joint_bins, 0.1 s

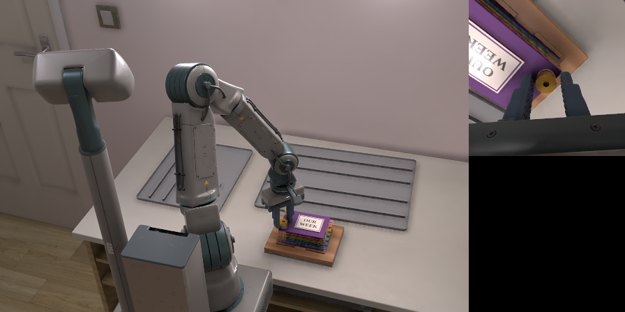R joints -32 22 -59 141 37 33 -102, 350 -111 94, 0 1 -100, -70 71 1, 31. Torso joints 499. Base. Camera -898 -452 1285, 75 28 -59, 31 -95 -6

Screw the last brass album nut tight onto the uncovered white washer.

138 123 141 129 117 123 95 71 128 128 128 128
